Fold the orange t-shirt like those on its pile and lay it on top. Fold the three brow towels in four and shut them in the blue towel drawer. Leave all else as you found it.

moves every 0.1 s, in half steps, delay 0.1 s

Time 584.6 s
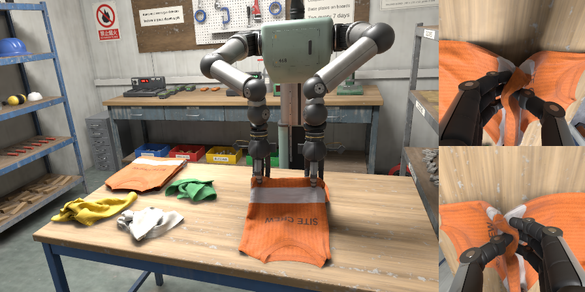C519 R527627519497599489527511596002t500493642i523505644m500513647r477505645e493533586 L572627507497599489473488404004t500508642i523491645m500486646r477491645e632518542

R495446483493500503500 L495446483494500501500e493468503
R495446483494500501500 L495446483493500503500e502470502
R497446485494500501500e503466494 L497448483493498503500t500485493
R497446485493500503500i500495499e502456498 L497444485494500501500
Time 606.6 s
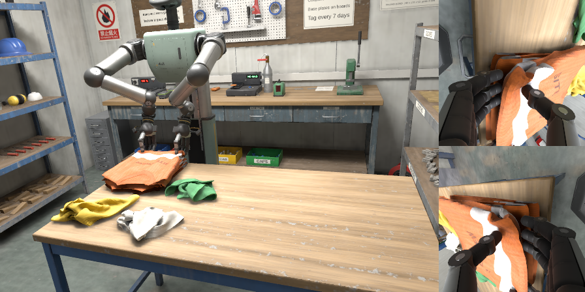C519 R393644665490584446530554578030t500475645i523523647m500523646r477523647e343545672 L439644649476584451478446419030t500525645i523477647m500477647r477477647e475546624

hold
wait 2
Rt500497500i500503500m500503500r500503500 Lt500502500i500498500m500498500r500498500
R501496504 L501498506t500503500i500497500m500497500r500497500e483492503
R503494507 L503494509t500502500m500498500r500498500e473486503
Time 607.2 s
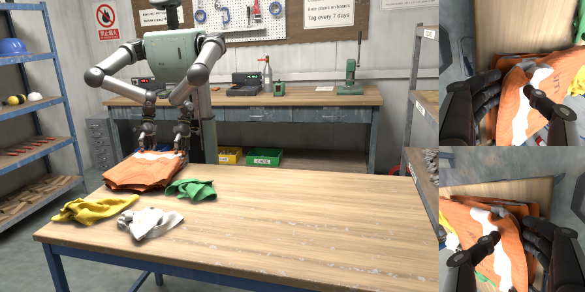C519 R393644665490584446530554578035t500473645i523525647m500525647r477525647e344545672 L439644650476584451478446419035t500527645i523475647m500475647r477475647e474546624

R502492511502500498500t500496500i500504500m500504500r500504500 L502490511502500498500t500505500i500495500m500496500r500496500e480480500
R503488517505500497500t500498500i500502500m500502500r500502500 L503488515504500499500t500502500i500498500m500499500r500499500e485476495
R505482519507500497500t500495500i500505500m500505500r500505500 L507484518506500499500t500505500i500496500m500496500r500496500e486472498
R505478517506500499500t500498500i500502500m500502500r500502500e503484492 L509480518507500497500t500501500i500499500m500499500r500499500e486472498
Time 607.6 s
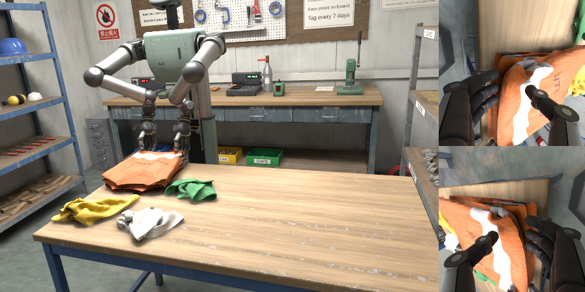C519 R393642667491585448531552579042t500469645i523529647m500529647r477529647e343545672 L440642651476585453478448418042t500531645i523471647m500471647r477471647e469543625

R503476515504500499500t500495500i500505500m500505500r500505500e509478485 L510476514t500504500i500496500m500495500r500495500e487470496
R502474511506498499500t500495500i500505500m500505500r500505500e504460487 L511474508507500497500t500506500i500495500m500494500r500494500e504460491
R497472506512498500500t500495500e489444492 L510470502509500494500
R494466501514500499500e471438505 L509464496512502492500
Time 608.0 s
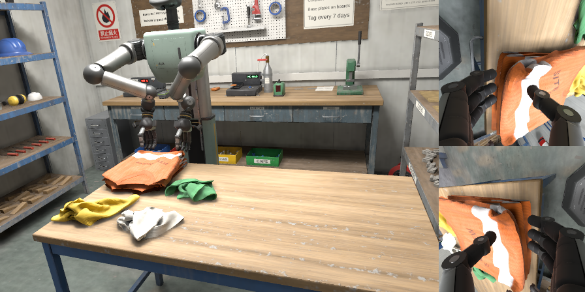C519 R393638669492587452531548582050t500466645i523534647m500533647r477533647e344539670 L442638654478587457477452415049t500534645i523467647m500467647r477467647e467536624

R491458496514500499500e459440515 L510458492514502492500
R489452496516500499500 L510454488514500492500
R484450497516500499500 L510452488512500492500
R482450497514498499500 L511450486512502492500
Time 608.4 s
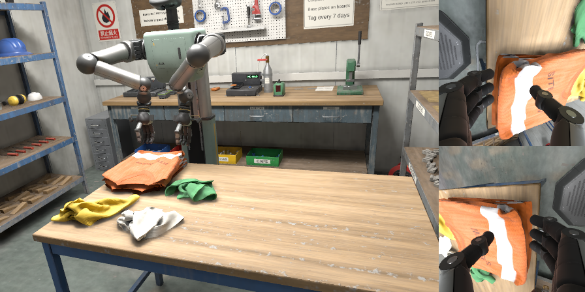C519 R391629669493592462531538587055t500463645i523536647m500536647r477536647e337526671 L444630652483592465474462411056t500538645i523465647m500464647r477464647e479524619

R481450494514498499500 L509450485514500492500
R481454494514500501500 L509452485514500492500
R485458495514500501500 L509456485512500492500
R487464496516500499500 L508464487512500492500
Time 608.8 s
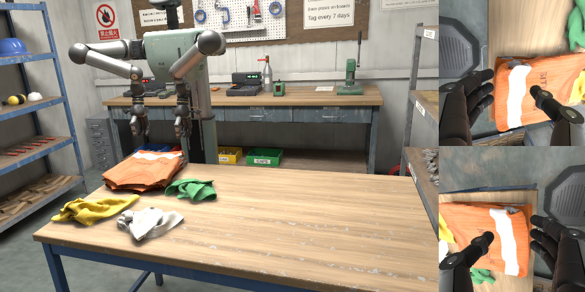C519 R387619668494596472531528591055t500463645i523536647m500536647r477536647e328515678 L446619648488596474472472408056t500538645i523465647m500464647r477464647e492511618

R489470496516500499500 L506472491514502490500
R492480499512500500500 L503480494512502492500e526476505
L502490498505500497500e508484503
Le502496500
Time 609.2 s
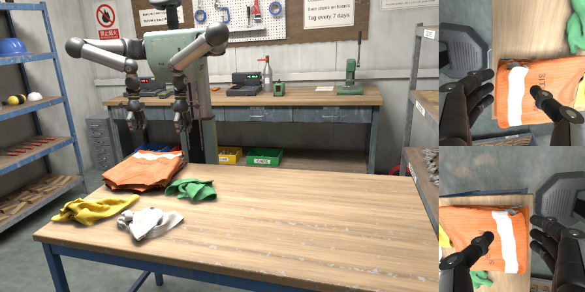C519 R384613667494598483531518593055t500463645i523536647m500536647r477536647e324509682 L447613646494598483469482407056t500538645i523465647m500464647r477464647e500505619

hold
hold
L500498502
hold
B503504500
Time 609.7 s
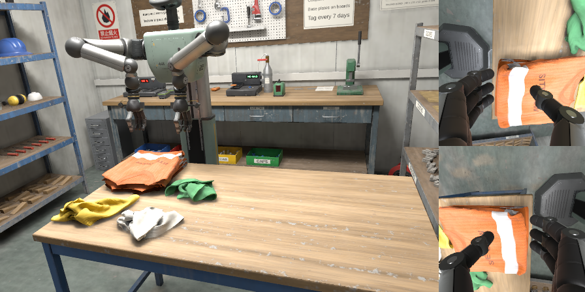C519 R384613667494598484531518594055t500463645i523536647m500536647r477536647e324508682 L447613646494598484469483406056t500538645i523465647m500464647r477464647e500504619

B509514500
B516526501
B521536501
B526544501
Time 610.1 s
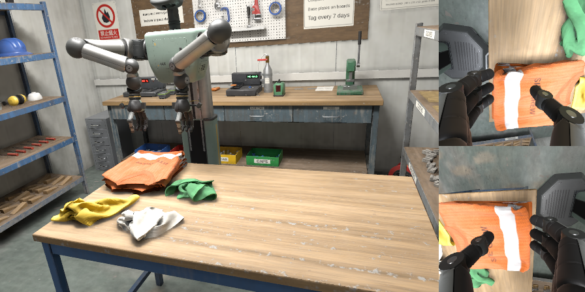C519 R389613661494598483531518593055t500463645i523536647m500536647r477536647e328508677 L452612640495598483469482406056t500538645i523465647m500464647r477464647e504504614

B530550501
B533553502
R497498506 B533554502
B532553501
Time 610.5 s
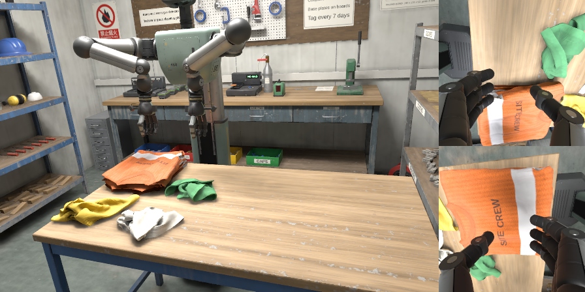C519 R407613639494598483530518594055t500463645i523536647m500536647r477536647e344508657 L470613619494598483470483406056t500538645i523465647m500464647r477464647e520504595

B530550501
B527545502
B522536502
B517527501
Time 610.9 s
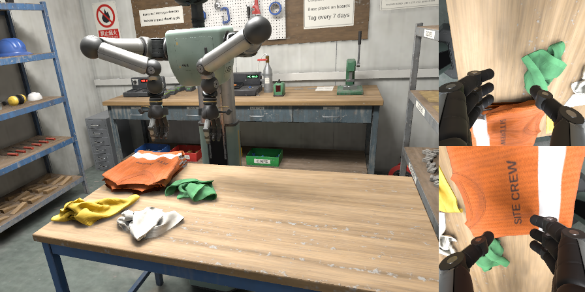C519 R423613620494598484530517594055t500463645i523536647m500536647r477536647e360508637 L486613600494598484470483406056t500538645i523465647m500464647r477464647e536504576

B510516500
B503506500
hold
hold
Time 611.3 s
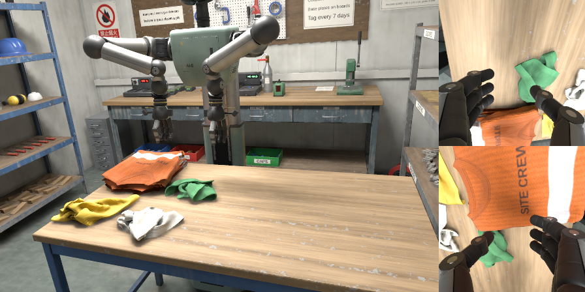C519 R427613615494598484530517594055t500463645i523536647m500536647r477536647e366508630 L490613595494598484470483406056t500538645i523465647m500464647r477464647e542504569

hold
hold
hold
hold
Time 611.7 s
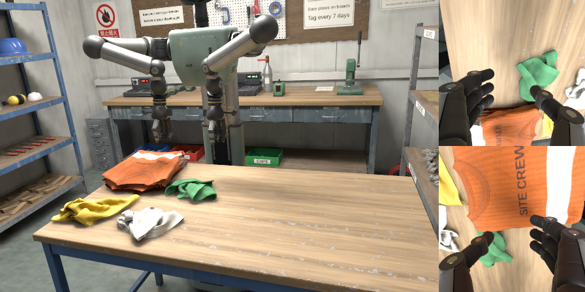C519 R426613615494598483530518594055t500463645i523536647m500536647r477536647e366508630 L490613595494598483471482406056t500538645i523465647m500464647r477464647e542504569

hold
hold
hold
R487500494500514498500i500499500
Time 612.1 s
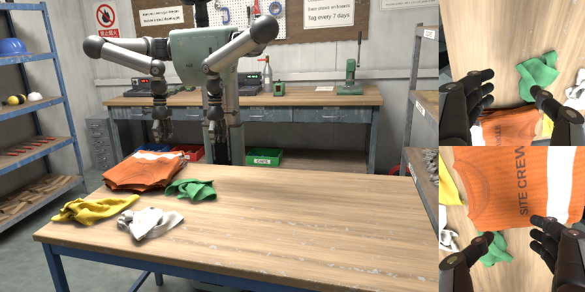C519 R426613615494598483530518594055t500463645i523536647m500536647r477536647e366508630 L490613595494598483471482406056t500538645i523465647m500464647r477464647e542504569

R473504483503528496500t500501500r500499500
R463506477503532496500m500499500
R456506474501532496500m500499500
R449506468501532496500i500499500
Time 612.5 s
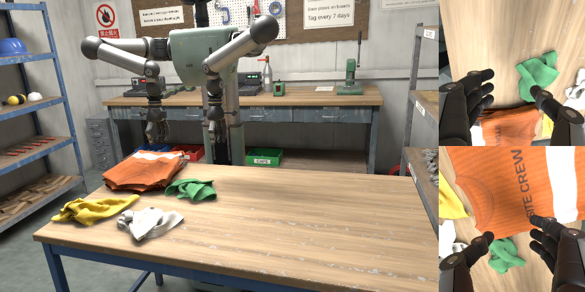C519 R420614611493599486547515587055t500463645i523535647m500536647r477535647e362509634 L490613595494598483471483406056t500538645i523465647m500464647r477464647e542504569

R443508465503532496500t500501500m500499500r500499500
R440508463503532496500
R436510460501532496500t500501500i500499500m500499500r500499500
R433510457501530496500m500499500e484504523
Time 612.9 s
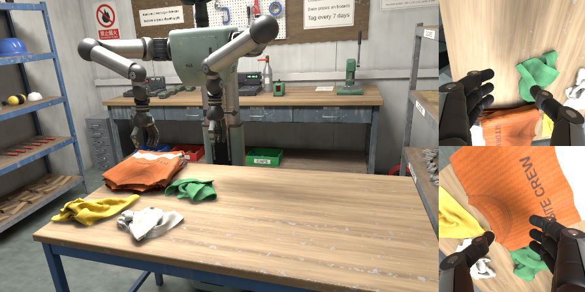C519 R407616603493599489568512573054t500464645i523535647m500535647r477535647e356511641 L490613595494598483470482406056t500538645i523465647m500464647r477464647e542504569

R429510457503532496500t500501500i500499500r500499500
R427510454500532498500t500504500i500498500m500498500r500498500
R425510452500532498500t500502500
R425510452501532496500t500503500
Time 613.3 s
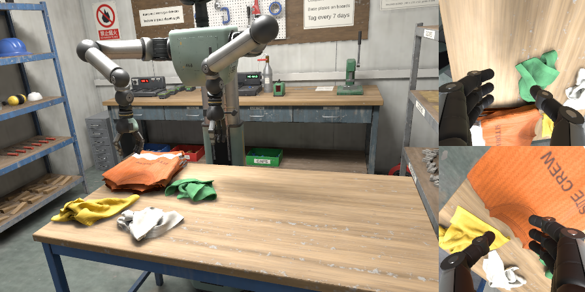C519 R391619593494599492583510555051t500465645i523534647m500534647r477534647e352512646 L490613595494598483471482406056t500538645i523465647m500464647r477464647e542504569

R427510454501532496500t500501500
R429510455503532496500
R431510457503532496500i500499500m500499500r500499500
R433510457500532498500e514506478
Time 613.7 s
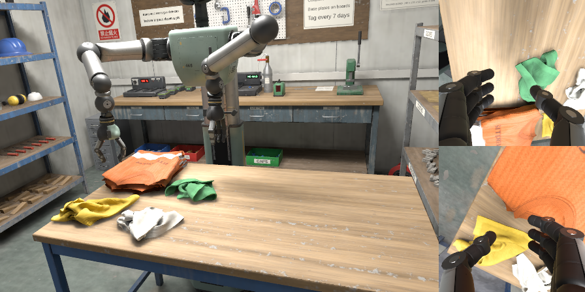C519 R375621582496600496594506533049t500466645i523533647m500533647r477533647e352515646 L490613595495598483470482406056t500538645i523465647m500464647r477464647e542504569

R438508460500530498500e517508475
R444506463501532496500i500499500m500499500r500499500
R449508468501532496500t500501500i500499500m500499500r500499500
R454506471502532498500
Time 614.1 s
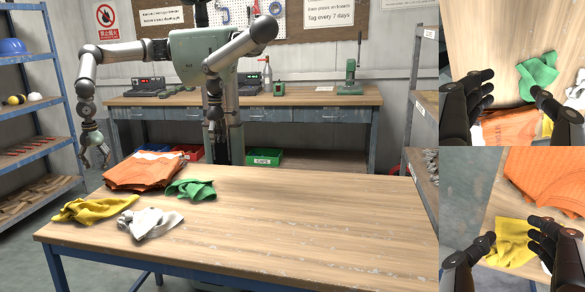C519 R362624573498600498600503509048t500466645i523532647m500532647r477532647e355518642 L490613595494598483470482406056t500538645i523465647m500464647r477464647e542504569

R460504476502532498500i500499500m500499500r500499500
R469504480501532496500t500501500m500499500
R478502486501530496500
R489500494500518498500
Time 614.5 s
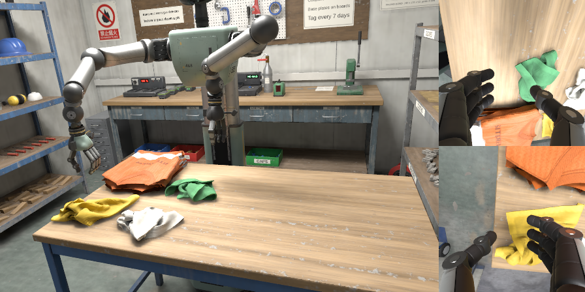C519 R353625568500600500599500485047t500467645i523531647m500531647r477531647e359522636 L490613595495598483470482406056t500538645i523465647m500464647r477464647e542504569

hold
hold
hold
hold
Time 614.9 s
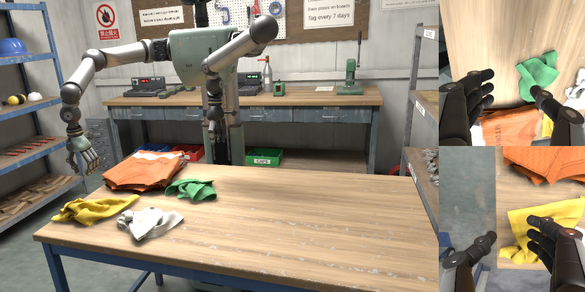C519 R352625567501600500598499480046t500467645i523531647m500531647r477531647e360523635 L490613595494598483470482406056t500538645i523465647m500464647r477464647e542504569

hold
hold
R504498501
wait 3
R502508500500510500500
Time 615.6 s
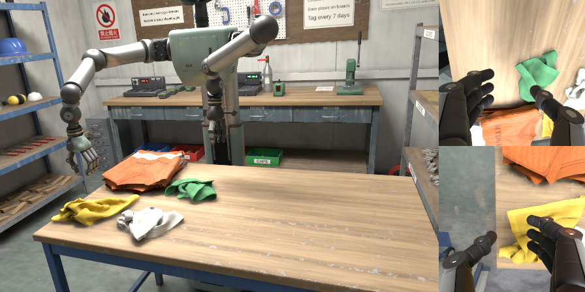C519 R352625567500600500598500480046t500467645i523531647m500531647r477531647e360523635 L490613595495598483471482406056t500538645i523465647m500464647r477464647e542504569

R505518497500520500500
R507528495500522500500
R508534491500522500500
R508540491500524500500
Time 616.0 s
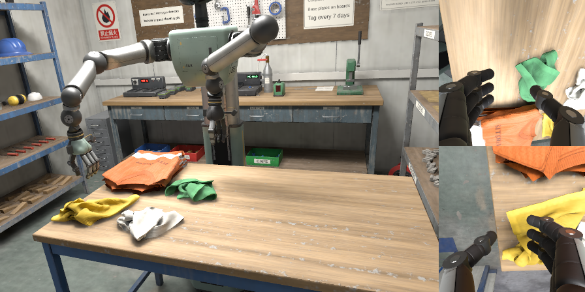C519 R353629566501600500595499469046t500467645i523531647m500531647r477531647e362526633 L490613595495598483470482406056t500538645i523465647m500464647r477464647e542504569

R510542490500524500500
R510544492498522500500
R508546491498522500500
R505542493500522500500
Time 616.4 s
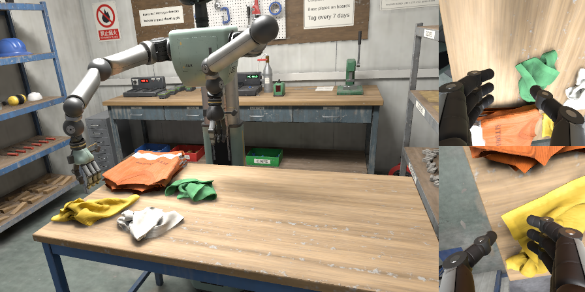C519 R355639563501600500588499453046t500467645i523531647m500531647r477531647e367534629 L490613595494598483471482406056t500538645i523465647m500464647r477464647e542504569

R507540493500524500500
R507534495498524500500
R506528499498520500500
R504524503500512500500
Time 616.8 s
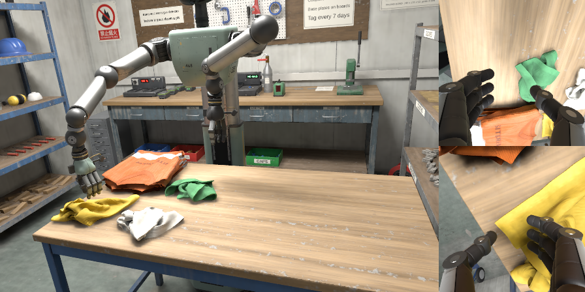C519 R355648561501600500579499438046t500467645i523531647m500531647r477531647e375542625 L490613595494598483470482406056t500538645i523465647m500464647r477464647e542504569

R501522504
R503518505
R503516505
R503514507
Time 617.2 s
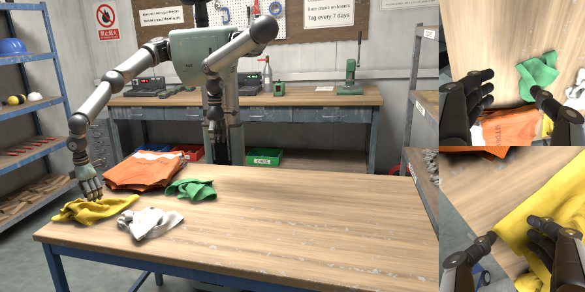C519 R355654561502600500575499434046t500467645i523531647m500531647r477531647e381547623 L490613595494598483470482406056t500538645i523465647m500464647r477464647e542504569

R503512505
R503510507
R503510509
Rr500501501
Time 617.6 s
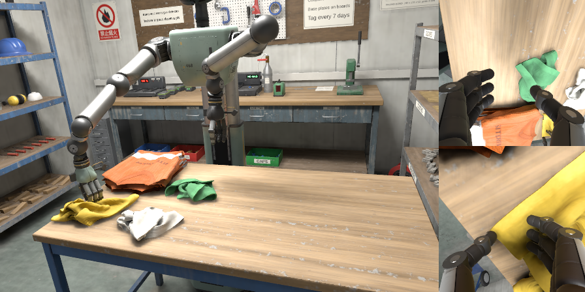C519 R355656560502600499575498434045t500467645i523531647m500530647r477530646e387550621 L490613595494598483471482406056t500538645i523465647m500464647r477464647e542504569

hold
hold
R502508511r500502502
hold
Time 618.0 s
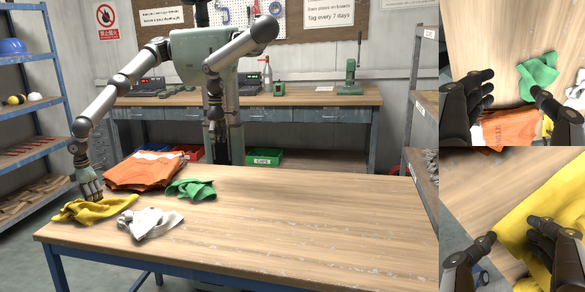C519 R355656560502600498575497434045t500467645i523531647m500530646r477529645e387551621 L490613595494598483471482406056t500538645i523465647m500464647r477464647e542504569

Rt500501499r500503502
Rt500503500i500498500m500499501r500501502
Rt500504499m500499500r500500501
Rt500510498i500494499m500495499r500497500
Rt500516496i500491498m500492498r500493499
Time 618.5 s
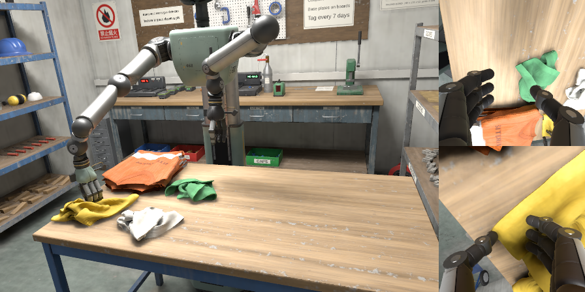C519 R355656560502600498575497434042t500470645i523530647m500529646r477528645e387551621 L490613595494598483471482406056t500538645i523465647m500464647r477464647e542504569

Rt500515496i500491498m500491499r500492500
Rt500512496i500492498m500492499r500492500
R501506516t500508498i500494499m500493499r500492500
Rt500506499i500495499m500494499r500492500
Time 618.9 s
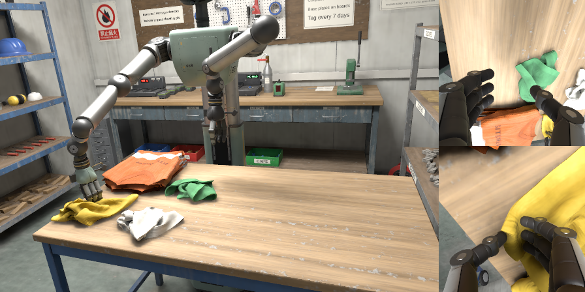C519 R356656559502600498576497435018t500485641i523520645m500521645r477523644e388551621 L490613595494598483471482406056t500538645i523465647m500464647r477464647e542504569

Ri500496500
Rt500504500i500496500m500496500r500493501
Rt500504500i500496500m500496500
Rt500505499i500496500m500496500r500494501
